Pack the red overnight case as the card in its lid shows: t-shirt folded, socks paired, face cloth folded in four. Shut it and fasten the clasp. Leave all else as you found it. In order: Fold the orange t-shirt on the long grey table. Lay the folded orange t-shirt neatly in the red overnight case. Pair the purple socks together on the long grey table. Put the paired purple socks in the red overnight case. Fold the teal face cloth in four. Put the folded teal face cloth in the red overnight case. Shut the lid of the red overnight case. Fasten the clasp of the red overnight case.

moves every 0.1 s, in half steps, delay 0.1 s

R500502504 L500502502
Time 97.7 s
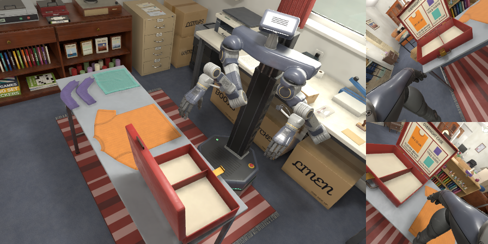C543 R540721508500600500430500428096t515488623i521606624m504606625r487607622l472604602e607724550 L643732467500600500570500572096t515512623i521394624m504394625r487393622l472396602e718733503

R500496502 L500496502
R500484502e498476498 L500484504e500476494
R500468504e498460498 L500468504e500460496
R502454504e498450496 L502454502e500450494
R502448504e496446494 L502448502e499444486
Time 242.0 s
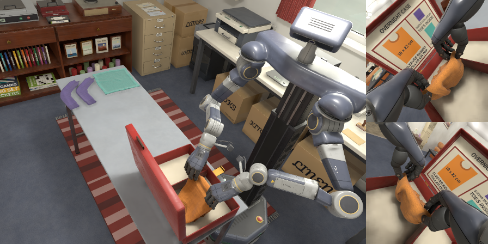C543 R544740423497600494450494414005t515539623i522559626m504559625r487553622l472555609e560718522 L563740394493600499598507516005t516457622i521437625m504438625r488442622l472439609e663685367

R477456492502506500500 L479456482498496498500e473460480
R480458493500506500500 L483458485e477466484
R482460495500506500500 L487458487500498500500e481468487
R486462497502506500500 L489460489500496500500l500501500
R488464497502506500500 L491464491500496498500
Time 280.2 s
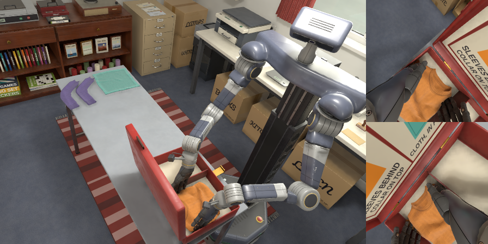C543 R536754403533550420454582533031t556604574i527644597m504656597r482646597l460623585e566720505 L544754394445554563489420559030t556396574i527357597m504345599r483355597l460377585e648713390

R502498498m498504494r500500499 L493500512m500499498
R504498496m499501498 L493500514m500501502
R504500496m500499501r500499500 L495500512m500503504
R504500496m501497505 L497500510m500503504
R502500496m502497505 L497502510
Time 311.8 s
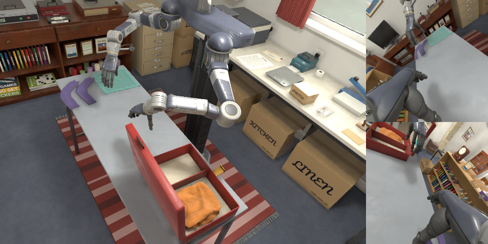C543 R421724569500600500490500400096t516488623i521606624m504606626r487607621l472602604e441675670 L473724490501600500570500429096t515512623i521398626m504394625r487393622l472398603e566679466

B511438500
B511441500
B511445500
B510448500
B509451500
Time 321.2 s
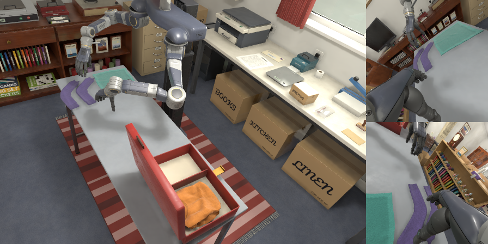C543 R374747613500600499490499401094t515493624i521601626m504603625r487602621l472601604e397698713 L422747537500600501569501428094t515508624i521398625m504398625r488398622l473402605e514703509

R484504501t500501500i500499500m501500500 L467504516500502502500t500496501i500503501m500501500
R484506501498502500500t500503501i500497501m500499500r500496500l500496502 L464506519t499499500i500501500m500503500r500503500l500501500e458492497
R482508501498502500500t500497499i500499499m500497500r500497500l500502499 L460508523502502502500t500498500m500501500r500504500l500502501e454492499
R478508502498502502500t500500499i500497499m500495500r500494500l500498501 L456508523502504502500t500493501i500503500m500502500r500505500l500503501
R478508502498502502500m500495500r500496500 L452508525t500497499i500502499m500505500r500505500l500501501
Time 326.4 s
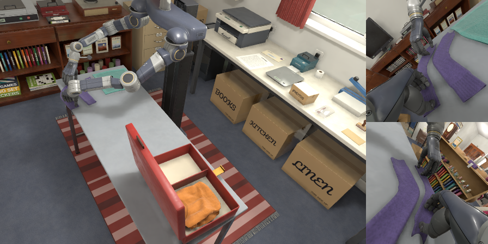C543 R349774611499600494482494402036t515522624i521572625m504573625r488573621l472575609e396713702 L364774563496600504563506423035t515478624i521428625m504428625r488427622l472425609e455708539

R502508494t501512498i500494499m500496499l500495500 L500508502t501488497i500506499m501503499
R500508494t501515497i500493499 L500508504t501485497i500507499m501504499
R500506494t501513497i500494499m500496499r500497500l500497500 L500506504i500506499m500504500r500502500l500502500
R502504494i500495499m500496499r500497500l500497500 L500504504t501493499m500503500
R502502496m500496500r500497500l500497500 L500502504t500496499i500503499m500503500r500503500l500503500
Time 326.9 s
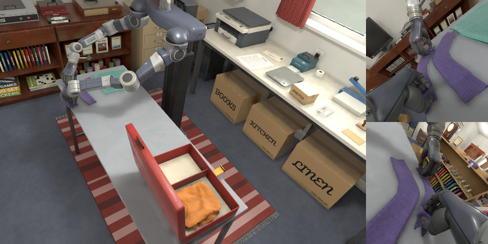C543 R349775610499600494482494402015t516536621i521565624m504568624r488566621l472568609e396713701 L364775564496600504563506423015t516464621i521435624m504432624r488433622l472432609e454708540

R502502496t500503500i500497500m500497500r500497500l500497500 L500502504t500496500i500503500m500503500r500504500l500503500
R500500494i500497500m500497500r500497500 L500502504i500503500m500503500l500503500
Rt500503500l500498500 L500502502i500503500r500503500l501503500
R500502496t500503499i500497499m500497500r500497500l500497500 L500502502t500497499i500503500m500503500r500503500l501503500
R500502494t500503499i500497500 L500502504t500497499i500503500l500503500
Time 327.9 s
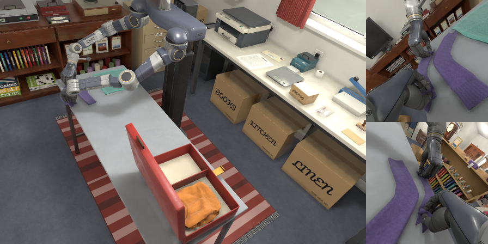C543 R349775607499600494482494402002t516542621i521558624m505560624r488558621l472560609e395713699 L362775566496600504563506423001t516458621i521441624m504441624r488441622l472440609e453708542

R502502498t500504499i499496499m500498500r500498500l501498500 Lm500501500
Lt501496499
L502502500i500504499
Rt501505499i500496499m500498500r500499500l500499500 Lr500501500
Lt500495499m500501500l500501500
Rt501505498i500495499r500498500l500499500
Rt501506498i500494499m500498500l500498500
Li500505499m500502500r500501500l500501500
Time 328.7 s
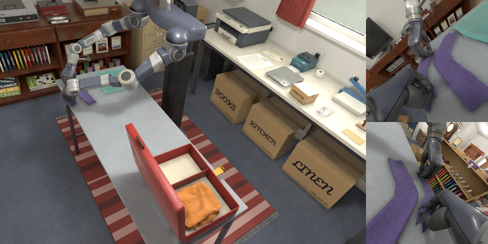C543 R349775607499600494482494402000t516542622i521557625m505557624r488554621l473557609e395713699 L362775566496600504563506423000t516457622i521441624m504442624r488444622l472442609e452708543

R502500500i500494498r500499500 L502500500t501495498
R504496500t501507498m500497499r500499500l500499500 L504496500t501494498
R504492500l500499500 L504492500i499506499r500501500l500501500
R506486502i499494498r500499500 L506486500m500502500
R506480502t500508497i499493498l500499500 L508480503i499506498r500501500e503486482
R508478505r500499500 L510478505t501493498i500507498r500502500l501502500
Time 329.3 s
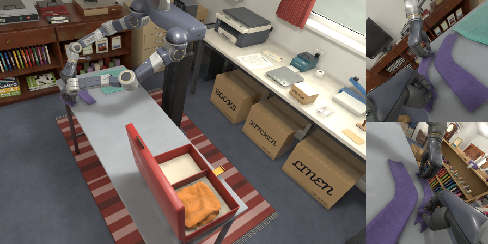C543 R349773608499600494482494402000t516543622i521558625m504556624r488553621l472555609e395712700 L362773567496600504563506423000t516458622i521442625m504443624r488445622l472443609e454707540

R512476505 L512476505t501492497m500502499
R516474507e499480518 L515474509
R521472512t501508497e500478522 L521472510m500503499l500501500
R527472514 L527472514
R529478514 L529478514
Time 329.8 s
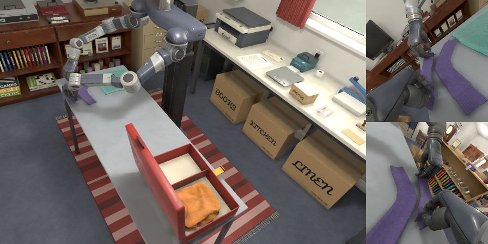C543 R353765610499600494482494402000t516543622i521557625m504556624r488553621l472554609e396708706 L366766569496600504563506423000t516458622i521442625m504444624r488447622l473445609e458705532

R529486514 L529484516
R529492516 L529492516
R527494516 L527496516r500501500e515494483
R523496514 L525496514t501491497e513492485
R521498512 L521498512i499507497e511496489
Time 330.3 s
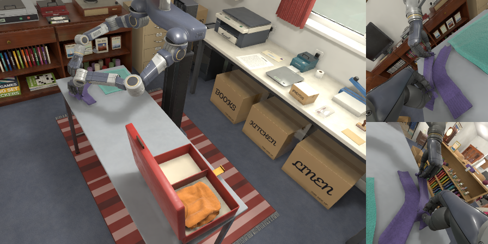C543 R360762614499600494482494402000t516543622i521557625m504556624r488553621l472554609e401707711 L373762573496600504563506423000t516458622i521442625m504445625r488448622l472446609e463705527

R517500509 L517500509
R514500507 L516500507
R512500505 L512500505
hold
R504502500
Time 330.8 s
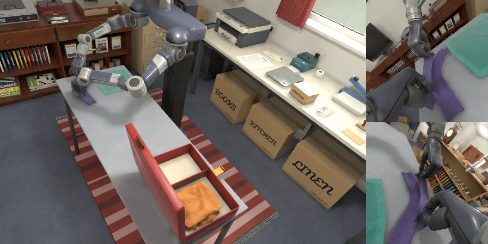C543 R363761616499600494482494402000t516543622i521557625m504556624r488553621l472554609e403707714 L377762576496600504563506423000t516457622i521442625m504445625r488448622l472446609e465705526

hold
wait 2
R504502502 L506502502
R508504503 L508504503
R510506505 L510506503
R512508505 L512508505
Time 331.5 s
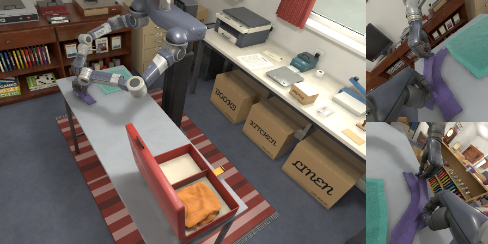C543 R364762617499600494482494402000t516543622i521557625m504556624r488553621l472554609e404708714 L377762576496600504563506423000t516457622i521442625m504445625r488448622l472446609e466706526

R514510507 L516512507
R514512507 L518514507
R516516507e507498509 L516516507
R516518507 L515518509
R514520507 L516520507
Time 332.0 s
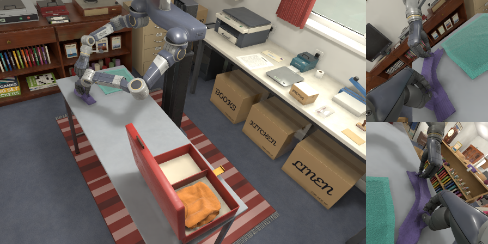C543 R368766619499600494482494402000t516543622i521557625m504556624r488553621l472554609e407709716 L381766578496600504563506423000t516457622i521442625m504445625r488448622l472446609e468708525

R514522507 L516522507
R512522505 L514522505
R510522505 L510520503e502502500
R508518505 L506518502
R506514502 L506516502
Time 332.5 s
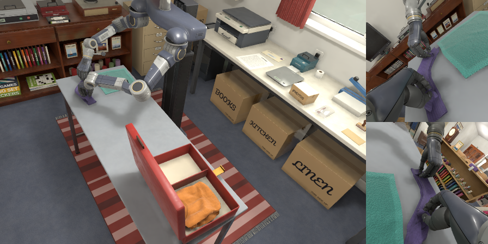C543 R370771621499600494482494402000t516543622i521557625m504556624r488553621l472554609e410711717 L384771580496600504563506423000t516457622i521442625m504445625r488448622l472446609e470711526

R504512500 L506512502
R504508500 L504508500
hold
R502502500 L502502500
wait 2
R504504500 L504504500
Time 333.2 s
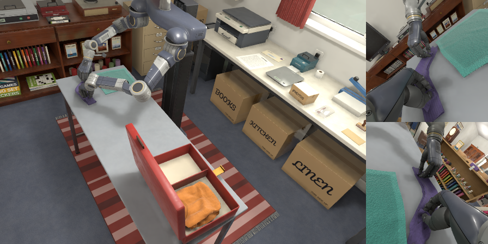C543 R370773621499600494482494402000t516543622i521557625m504556624r488553621l472554609e410712717 L384773580496600504563506423000t516457622i521442625m504445625r488448622l472446609e470712526

R506506500 L506506502
R506508502 L506508502
R506506502 L506508502
hold
R504502500
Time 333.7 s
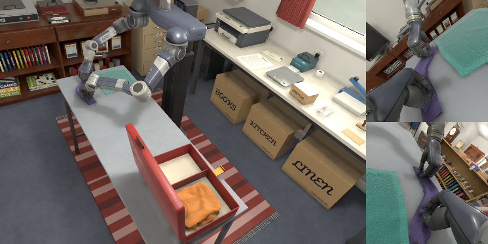C543 R371774621499600494482494402000t516543622i521557625m504556624r488553621l472554609e411713717 L385774581496600504563506423000t516457622i521442625m504445625r488448622l472446609e471713526

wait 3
R502502502t501507498 L504502498t501493497i500507498
R504502504t500501500i500497499m500501500r500504500l500504500 L506502496t500499500i500504499m500499500r499496500l500496500
R504502504t500493501i500502500m500504501r500508500l500506500 L506502496t500507501i500499500m500496500r499492500l500494500
R504502504t499490502i500504500m500505501r500509500l500506500 L504502496t499510502i500497500m500494501r500492500l499492500
R504500504t499487502i500507500m500507501r500508500l500507500 L504502494t499513502i500494500m500493501r500491500l500492500
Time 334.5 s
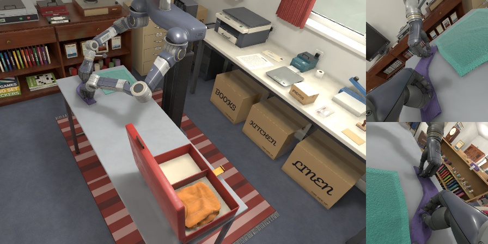C543 R372774622499600494482494402003t515540623i521558625m504558625r488558621l472559609e412713717 L385774580496600504563506423003t515460623i521442625m504442625r487443621l472441609e472713526

R502500504t500492501m499505500r500504500l500506500 L504502494t499511501r500495500
R502502504t500493500i501505500m499506500r500504500l500507500 L506502494t500513501i500494500m500494500r500495500l501494500
R502502506t500497500m500503500r500503500 L506502494t500511501i500497500m500495500r500497500
R504500504t500496500i500503500m500504500r500504500l500504500 L504502494t501512500i500497500r500496500l500496500
R504500504t500495500i500503500m500504500r500505500l500504500 L504502496t500511500i500496500m500496500r500495500l500496500
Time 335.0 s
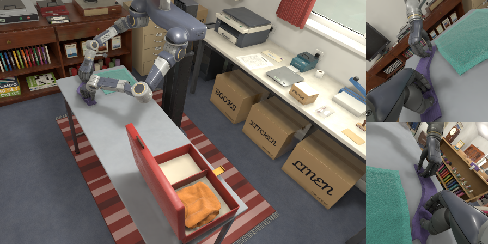C543 R372774624499600494482494402022t515528624i521566625m504566625r488565621l472568609e413713718 L386774579496600504563506423024t515473624i521434625m504434625r487435621l473432609e473713525

R504500504t500496500i500503500l500504500 L506502496t500510500l500496500
R502500504t500496500i500503500m500503500r500504500l500504500 L506502496t500509500i500496500m500496500r500496500l500495500
R502500504i500503500m500503500r500503500l500503500 L504502494r500497500l500497500
R504500504t500496500i500504500m500504500r500504500l500504500 L504502494t501506500i500496500m500496500r500496500l500496500
R504502504 L504502494t500504501
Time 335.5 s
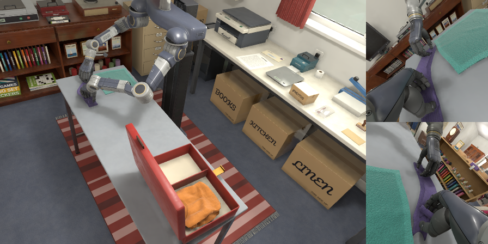C543 R372774625499600494482494402033t515523624i521571625m504571625r488571621l472573609e414712719 L387774578496600504563506423039t515483624i521430625m504429625r487429622l473426609e474713525

R502502506t500496500i500504500m500503500r500503500l500504500 L506502496t500505501i500496500m500496500r500496500l500496500
R502500506500502500500m500502500r500503500 L506502496t500504501
R504500504 L506502496t500503500
L504502496t500501500
Lt500496500i500501500m500501500r500506500l500506500
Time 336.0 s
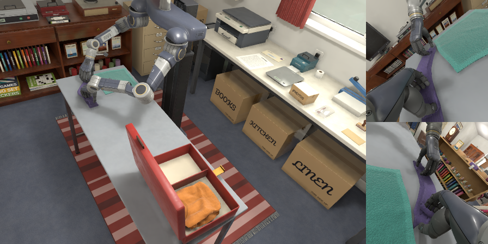C543 R372774626499600494482494402041t515519624i521575625m504575625r488576621l472578609e415712720 L388774577496600504563506423046t515486624i521425625m504425625r487424622l472422609e475713524

Lt500490499i500504500m500503500
Lt501485498i500507499m500504499
Lt501486498m500504499r500503500l500503500
Lt500493499r500503500l500503500
Lt499500500i500501500m500502500r500504500l500504500
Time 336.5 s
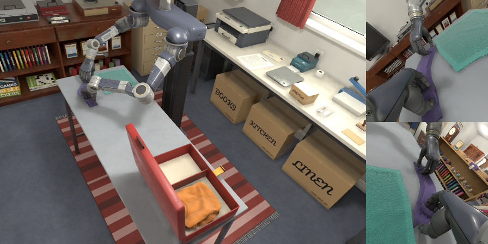C543 R372774626499600494482494402041t515519624i521575625m504575625r488576621l472578609e415712720 L388774577496600504563506423026t516471623i521432624m504429624r487431622l472429609e475713524

Lt499503501m500502501r500504500l500504500
R502502500498500502500 Lt500504501i500500501
R502504502494500502500 Lt500504501r500502500l500502500
R502506502492500501500 Lm500501500r500502500l500502500
R502506502490500501500 Lm500501500
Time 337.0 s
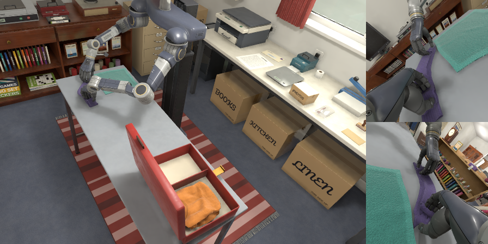C543 R372774626499600491482491402041t515519624i521575625m504575625r488576621l472578609e418714720 L388774577496600504563506423028t515474624i521432625m504431625r487435622l472433609e475713524

R502506500490500501500t501503500r500494500l500495500
R502506498494500502500t501508499i500497500m500498500
R502508494t501513498i500495499m500497499
R503508492t501515497i500493499m500496499
R503506492496500502500t501509499r500498500l500498500
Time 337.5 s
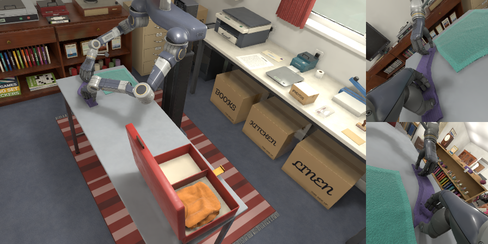C543 R372775626498599486482486403031t515527623i521572625m504573625r488570621l472573609e420716720 L388774577496600504563506423028t515475624i521432625m504432625r487437622l472435609e475713524

R502504494t501507499i500495500m500497500r500497500l500497500e498498500
R500502496t500502500i500498500r500497500l500496500
R500502496498500500500t500505499i500496500m500496500r500497500l501496500
R500502496t500502500r500497500
R500502496498500502500t500504499i500496499m500497500r500497500l500497500
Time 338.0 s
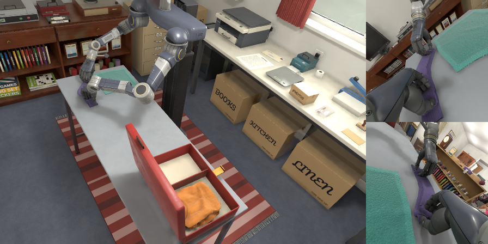C543 R372775624497599483482483403016t516536622i521566624m504568624r488567621l472568609e420716720 L388774577496600504563506423028t516475624i521432625m504432625r487437622l472435609e475713524

R500502494t500502500i500498500m500497500r500497500l500497500
R502502496498500500500t499494503i500500501m500499501l500497500
R502502496498500500500t499495503i500500501m500497501r500496500l500495500
R502502496498500500500t499497502i500498501m500497501r500496500
R500504496t499499501i500496500m500496500r500496500l500495500
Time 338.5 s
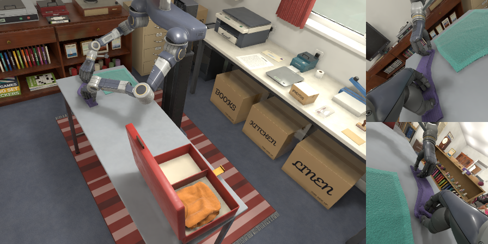C543 R372775623497598482482481404013t516536623i521564625m504565625r488562621l472563609e420717719 L388774577496600504563506423028t516475624i521432625m504432625r487437622l472435609e475713524

R500506494498498502500t499501501i500496500m500495500r500496500
Ri500495500m500495500r500496500l500494500
R500508494498500500500t499503500i500496500m500495500r500495500l500494500
Rt499504500i500495500m500495500r500495500l500494500
Rt499504500i500495500m500494500r500495500l501494500
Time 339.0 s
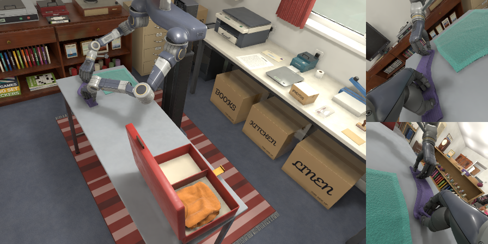C543 R371774622497598480482480404006t516537624i521558625m504558626r488556622l472555610e420718719 L388774577496600504563506423028t515475624i521432625m504432625r487437622l472435609e475713524

Rt499504500i500495500m500494500r500495500l501495500
Rt499505500i500494500m500494499r500495500
Rt499506500i500493499m500493499r500495500
Rt499502499i500492498m501492499
Rt500507498i499494498m501497498
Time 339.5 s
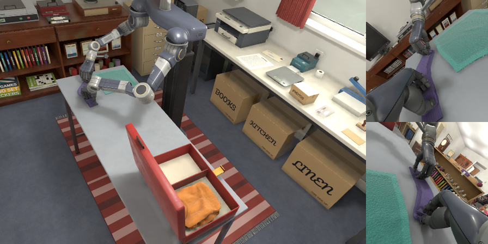C543 R371774621497598480482479404000t516538626i522554627m503553627r487549622l473549610e420718719 L388774577496600504563506423028t515475624i521432625m504432625r487437622l472435609e475713524

R502510500t500514496i498491497m501495497
R504510502500500500500t501520494i498489496m500495497
Rt501520493i499488495m500494497
hold
hold
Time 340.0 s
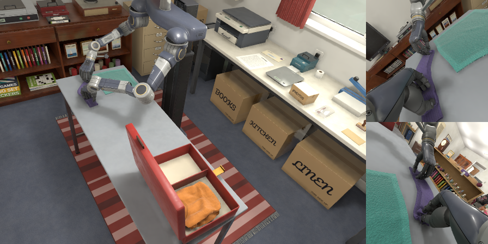C543 R371774622496598479482479404000t516540625i522554627m503552626r487547622l473549610e421718719 L388774577496600504563506423028t515475624i521432625m504432625r487437622l472435609e475713524

hold
hold
R502506498502500500500 L502496500
R502502496504498500500 L502492500
R502498496506498498500 L500488500502500500500e497486492
R502494496506498498500 L502484500
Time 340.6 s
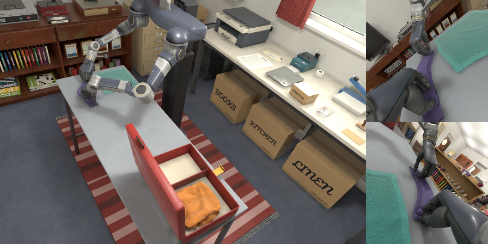C543 R371774621497598482483482403000t516540625i523554626m503552626r487547622l473549610e418717719 L388772577496600505563506423029t515476624i521432625m504432625r487437622l472435609e475712523

R502492496506498500500 L502482500t500506500i500493500m500493500r500488500l500488500
R500490496508498501500 L502482498t500504500i500495500m500495500r500490500l501490500
R503488492510498499500 L506480496502498502500t500506500i500493500m500493500r500490500l501489500
R503490490512498497500 L510480495502494502500r500495500
R501490488516498497500 L519478489502494502500t500504500i500496500m500496500r500495500l500496500
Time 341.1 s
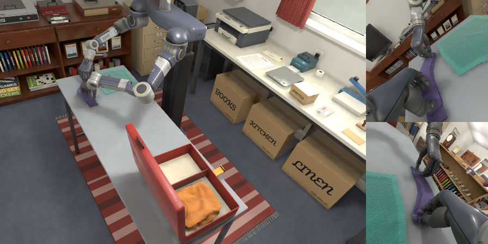C543 R371771620499600490484490402000t516540625i523554626m503551626r487547622l473549610e411713717 L389767576495600506565508424042t515481624i521425625m504425625r487425622l473422610e476710521

R501488488518498497500 L527478484502494502500t500504501i500497500m500497500r500496500l500496499
R503488486518498497500 L532478478502492502500r500497500
R501490486518498497500 L536480477502492502500t500503500i500497500m500497500r500497500l500497500e542490475
R501492486520496499500 L536480475504494502500e542490477
R503492486520496497500 L532482476504494502500t500503500i500497500m500497500r500497500l500498500
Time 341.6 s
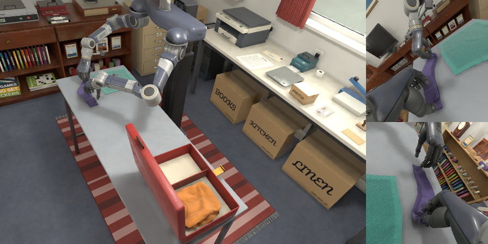C543 R371768617501600509487509401000t516540625i523554626m503551626r487547622l473549610e399706711 L397760571492599508569511429050t515486624i521420625m504420625r487420622l473418609e488709515

R501492486518498497500 L530484480504494502500t500502500
R501494488518498497500 L529486482504494502500t500502500i500498500m500498500r500498500l500498500
R503496490516498499500e464470467 L529488482502494502500l500498500
R503496490514498499500 L527490484502494502500t500502500i500498500m500498500r500498500l500498500
R503496492512498499500 L523492486502496502500
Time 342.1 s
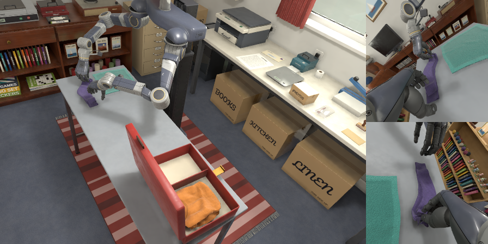C543 R371766614503597525489525404000t516540625i523554626m503551626r487547622l473549610e389699701 L404756566489599510573515434056t515489624i521418625m504418625r487417622l473415609e499709513

R501498492510498499500 L519494487502498502500t500502500i500498500l500499500
R500498494508498499500 L517494489502498502500i500499500m500499500l500499500
R502498494508498499500 L515496491502498502500i500499500r500499500l500499500
R502500496506500500500 L513498493502498502500
R502502498506500500500 L510498495
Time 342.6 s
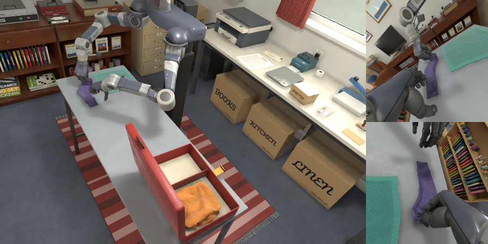C543 R371765613503595532491533406000t516540625i523553626m503551626r487547622l473549610e385697696 L408754563487598511574517436059t515490624i521416625m504416625r487416622l472413609e506710512

R502502500 L506500496500498500500
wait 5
L502502502
hold
hold
hold
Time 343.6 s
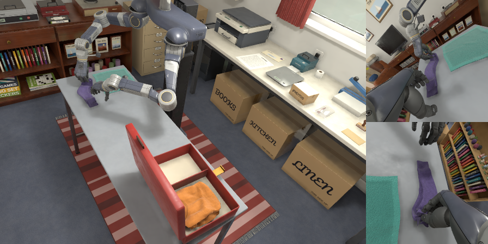C543 R371765613503594534491534407000t516540625i523553626m503551626r487547622l473549610e384696695 L409754562487599511575517436059t515490624i521416625m504416625r487415622l472413609e506710512

R502502498502498500500 L502502500
R502502496504498500500
R502502494506498500500
R503502492508496499500
R503504492510496499500
R503506490512496499500
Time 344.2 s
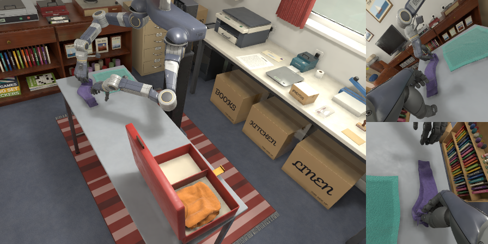C543 R372765611503592539494539408000t516540625i523553626m503551626r487547622l473549610e382695690 L409754562487599511575517436059t515490624i521416625m504416625r487415622l472413609e506710512

R503506488514494499500
R503506484514492501500
R503508484516492501500
R503510484518492499500
R503510484516492499500
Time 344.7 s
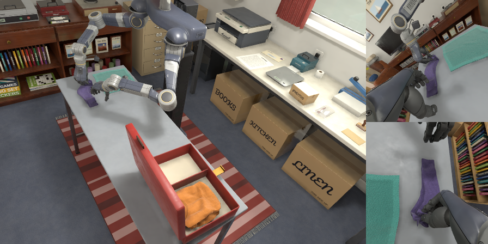C543 R372767608500585552499552415000t516540625i523553626m503551626r487547622l473549610e378693677 L409754562487599511575517436059t515490624i521416625m504416625r487415622l472413609e506710512

R505510486516492501500
R505510488514494501500
R503510488512494501500
R503510492510496501500
R502508494508496501500
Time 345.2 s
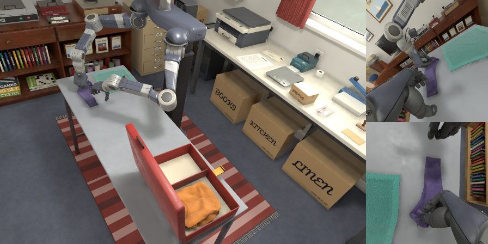C543 R372769604496577563504563423000t516540625i523553626m503551626r487547622l473549610e377693666 L409754562487599511575517436059t515490624i521416625m504416625r487415622l472413609e506710512

R502506496506496500500
R502506496504498500500
R502504498
R502502500502500500500
hold
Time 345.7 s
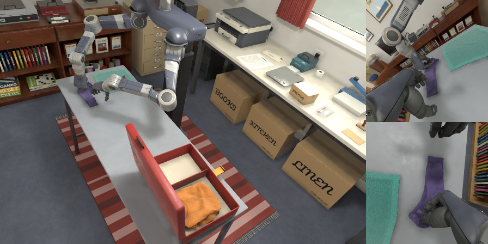C543 R373770603495575567506567426000t516540625i523553626m503551626r487547622l473549610e377693662 L409754562487598511575517436059t515490624i521416625m504416625r487415622l472413609e506710512

hold
hold
hold
R500502502
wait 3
R502504498
R502506494504500500500
R503506490
